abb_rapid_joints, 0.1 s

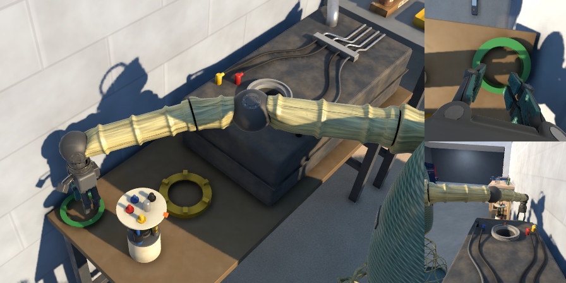R joints 88 -4 70 31 107 79 -24, 996 85 56, -1 1 -100, 84 -54 -1, 48. Torso joints 553. Base. Camera 372 867 1349, 20 -65 -73, -94 -35 5
MoveAbsJ [88.3,-4.2,70.0,30.8,107.1,78.9,-23.9], vmax, fine, tool0;
g_MoveTo 48.3;
Set_torso [553.1];
Set_base [0.0,0.0,0.0];

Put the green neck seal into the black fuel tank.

MoveAbsJ [86.3,-9.8,70.2,19.0,107.2,80.6,-29.5], vmax, fine, tool0;
Set_base [-0.1,0.0,0.0];
